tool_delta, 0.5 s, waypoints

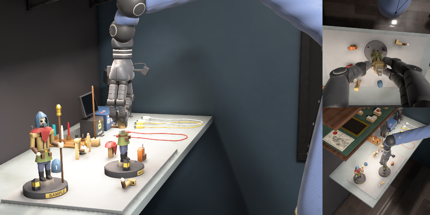R -127 350 1608, -2 100 -4, -26 -5 -96, 27, tips 0 -24 175, 15 26 177, -15 25 178. Base. Camera 548, 0 20 98, 100 2 0

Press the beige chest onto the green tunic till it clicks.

R501498507500500500485t500536482i500469487m500467486 B500500500
